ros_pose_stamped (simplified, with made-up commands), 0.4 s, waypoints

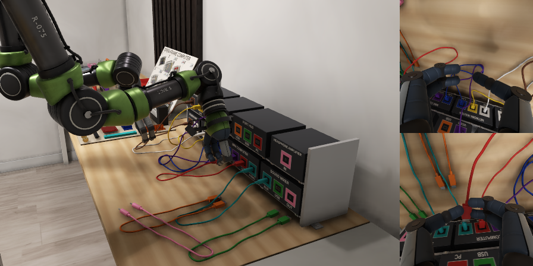R 537 -183 870, 6 3 -100, 3 100 3, 8, tips 0 -13 127, 12 11 130, -12 13 131. L 406 39 879, 20 -25 -95, 5 97 -24, 20, tips 0 19 129, 12 -18 131, -12 -18 131. Base. Camera 114 -978 1305, 39 85 -36, 91 -42 0
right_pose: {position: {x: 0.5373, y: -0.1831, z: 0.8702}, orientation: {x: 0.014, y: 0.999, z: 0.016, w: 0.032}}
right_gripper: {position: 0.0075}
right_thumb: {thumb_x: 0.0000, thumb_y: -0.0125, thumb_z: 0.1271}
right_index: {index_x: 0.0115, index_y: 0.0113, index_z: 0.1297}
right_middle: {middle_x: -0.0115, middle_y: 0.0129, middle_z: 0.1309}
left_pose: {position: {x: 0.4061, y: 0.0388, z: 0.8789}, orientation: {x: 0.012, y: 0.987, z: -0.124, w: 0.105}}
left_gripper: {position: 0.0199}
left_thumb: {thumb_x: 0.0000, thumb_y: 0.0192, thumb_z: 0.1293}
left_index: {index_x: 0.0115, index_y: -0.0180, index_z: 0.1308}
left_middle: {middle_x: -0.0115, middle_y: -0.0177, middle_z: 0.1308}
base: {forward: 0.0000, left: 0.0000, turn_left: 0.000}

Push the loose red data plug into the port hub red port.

right_pose: {position: {x: 0.5780, y: -0.2123, z: 0.9239}, orientation: {x: -0.075, y: 0.996, z: 0.032, w: 0.031}}
right_gripper: {position: 0.0000}
right_thumb: {thumb_x: 0.0000, thumb_y: -0.0017, thumb_z: 0.1211}
right_index: {index_x: 0.0115, index_y: 0.0020, index_z: 0.1248}
right_middle: {middle_x: -0.0115, middle_y: 0.0022, middle_z: 0.1251}
left_pose: {position: {x: 0.4066, y: 0.0385, z: 0.8787}, orientation: {x: 0.012, y: 0.987, z: -0.124, w: 0.105}}
left_gripper: {position: 0.0202}
left_thumb: {thumb_x: 0.0000, thumb_y: 0.0194, thumb_z: 0.1294}
left_index: {index_x: 0.0115, index_y: -0.0181, index_z: 0.1308}
left_middle: {middle_x: -0.0115, middle_y: -0.0175, middle_z: 0.1307}
